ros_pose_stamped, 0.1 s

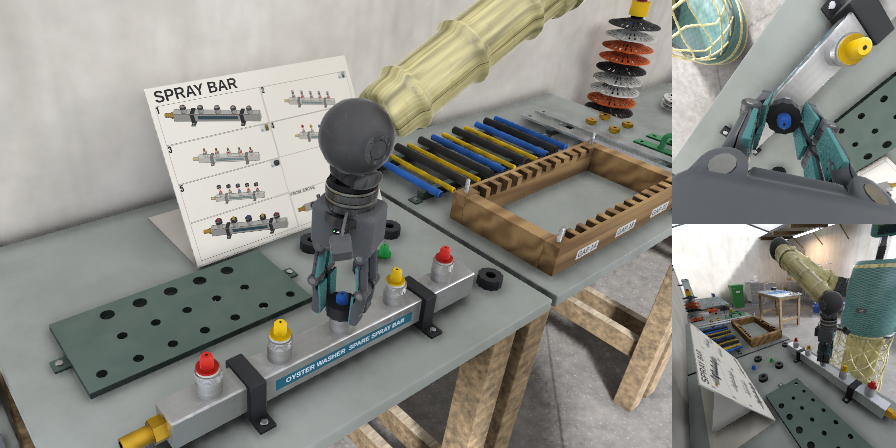R 652 4 106, 0 1 -100, 97 24 0, 40. Base. Camera 273 530 613, 52 -68 -52, -77 -63 6
pose: {position: {x: 0.6520, y: 0.0042, z: 0.1060}, orientation: {x: -0.616, y: -0.787, z: -0.002, w: 0.004}}
gripper: {position: 0.0396}
base: {forward: 0.0000, left: 0.0000, turn_left: 0.000}

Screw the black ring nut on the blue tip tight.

pose: {position: {x: 0.6507, y: 0.0022, z: 0.1058}, orientation: {x: -0.789, y: -0.615, z: 0.003, w: 0.002}}
gripper: {position: 0.0276}
